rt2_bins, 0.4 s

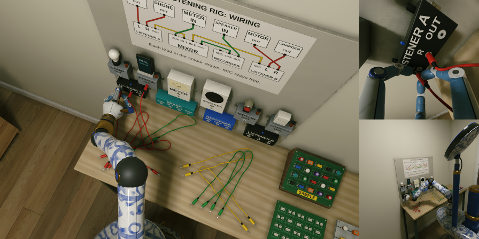R 666 351 113, 95 18 -26, -28 7 -96, 19, tips 0 -22 135, 11 7 129, -12 12 131. Base. Camera 199 -103 1282, 35 13 -93, 38 -92 1

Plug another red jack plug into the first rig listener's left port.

0 128 127 125 117 94 103 233 128 129 128 130 129 131 127 128 129 128 128 128
